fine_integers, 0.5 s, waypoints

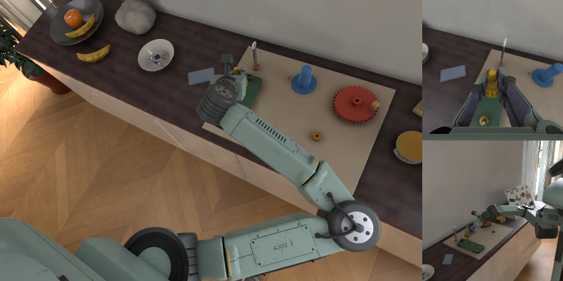R 730 129 147, 70 25 -67, 34 -94 0, 18. Base. Camera 368 -155 816, 20 35 -92, 48 -85 -21
72989,12904,14655,-27079,-4709,-12093,1767,0,0,0

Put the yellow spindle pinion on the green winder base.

72986,12838,13260,-27081,-4704,-12097,4,-49,40,0
